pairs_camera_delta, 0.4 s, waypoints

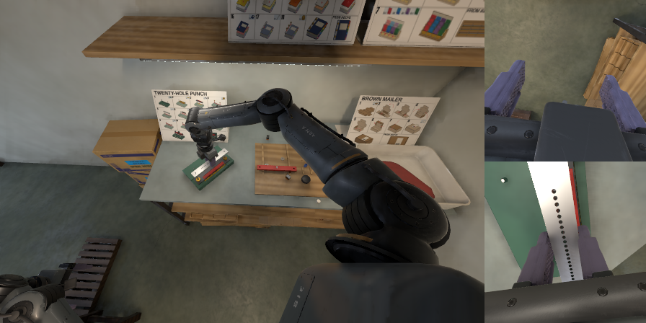R -163 0 829, -1 53 85, 71 60 -37, 32. L -537 406 527, 0 53 85, 0 -85 53, 94. Base. Camera 813, 0 -53 -85

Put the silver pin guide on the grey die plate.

R: position x=+0 y=+5 z=+7 grip=-32 | L: position x=+0 y=+0 z=+0 | base forward=+0 left=+0 turn_left=+0.0
